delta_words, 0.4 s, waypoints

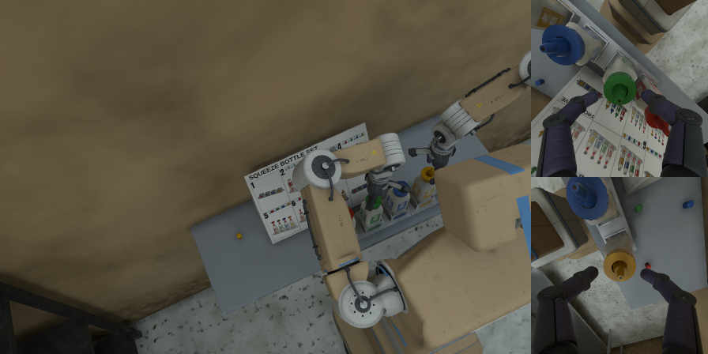R 346 1286 624, 0 100 0, 4 0 100, 56, tips 0 -37 146, 0 36 146. L 168 1287 546, 0 100 0, -42 0 -91, 56, tips 0 37 146, 0 -36 146. Base. Camera 2286, -11 89 44, 99 13 0

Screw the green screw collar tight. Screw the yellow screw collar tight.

R down 24 near 1 tipaway 0 open 1t500499500i500500500 L left 1 down 23 near 1 tipaway 0 open 1t500500500i500500500 B500500500
